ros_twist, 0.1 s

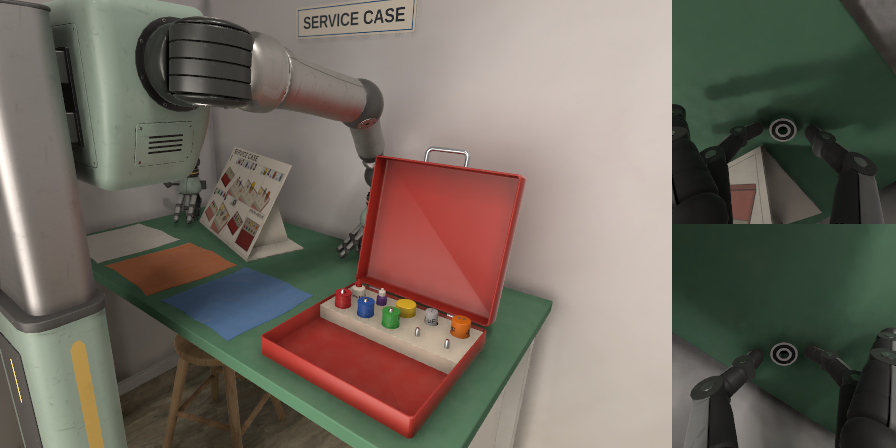R 665 -144 18, 1 0 -100, -73 68 -1, 48, tips 0 -33 145, 23 101 131, 0 32 147, -23 101 131. L 533 563 18, -1 0 -100, 81 59 0, 48, tips 0 34 145, 23 -103 129, 0 -32 146, -23 -103 129. Base. Camera -305 -751 481, 75 58 -31, 62 -79 2

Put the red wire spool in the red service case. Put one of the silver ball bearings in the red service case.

right_twist: {linear: {x: -0.001, y: 0.000, z: -0.004}, angular: {x: 0.00, y: 0.00, z: 0.00}}
right_gripper: {position: 0.038}
right_thumb: {thumb_x: 0.000, thumb_y: 0.017, thumb_z: -0.005}
right_index: {index_x: 0.000, index_y: -0.020, index_z: 0.017}
right_middle: {middle_x: 0.000, middle_y: -0.035, middle_z: -0.010}
right_ring: {ring_x: 0.000, ring_y: -0.022, ring_z: 0.021}
left_twist: {linear: {x: -0.003, y: -0.002, z: -0.007}, angular: {x: 0.00, y: 0.00, z: 0.00}}
left_gripper: {position: 0.042}
left_thumb: {thumb_x: 0.000, thumb_y: 0.000, thumb_z: 0.000}
left_index: {index_x: 0.000, index_y: 0.000, index_z: 0.000}
left_middle: {middle_x: 0.000, middle_y: -0.013, middle_z: 0.005}
left_ring: {ring_x: 0.000, ring_y: 0.000, ring_z: 0.000}
cmd_vel: {linear: {x: 0.000, y: 0.000}, angular: {z: 0.00}}
